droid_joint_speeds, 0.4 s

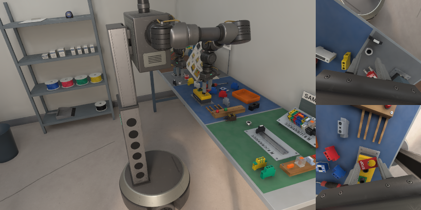R joints 88 7 -114 112 -68 -11 75, 398 -71 107, 0 0 -100, -88 -48 0, 49. L joints 85 49 -121 126 -63 -23 3, 356 319 77, 0 0 -100, -34 94 0, 41. Torso joints 823. Base. Camera -192 -1201 698, 19 86 -48, 96 -26 -8

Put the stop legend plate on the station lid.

[-0.15, -0.18, 0.11, -0.30, -0.08, -0.02, 0.92, 0.65, 0.00, 0.00, 0.00, 0.00, 0.00, 0.00, 0.00, 0.63, 0.000, 0.000, 0.000, 0.000]
